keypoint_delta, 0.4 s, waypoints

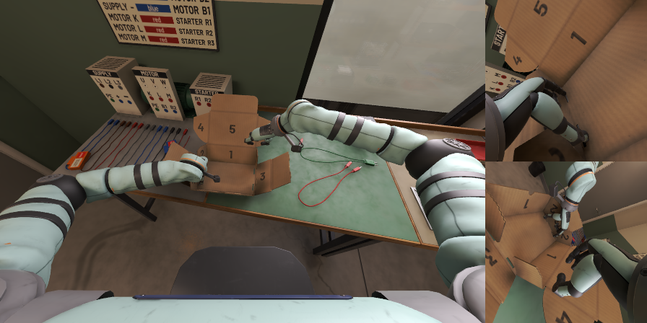R 52 444 408, -7 94 34, -100 -7 -2, 14, tips 14 20 90, 14 58 91, 5 36 62. L -162 570 364, -14 99 1, -1 1 -100, 54, tips 13 7 102, 13 -83 105, 5 -37 63. Base. Head 0 50. Camera 1432, 0 80 59, 100 0 0

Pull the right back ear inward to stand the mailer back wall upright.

R504532508495499501504500501t500502500i500499500m500500500 L500510500500499511501502480t502499500i504508502 B500500500
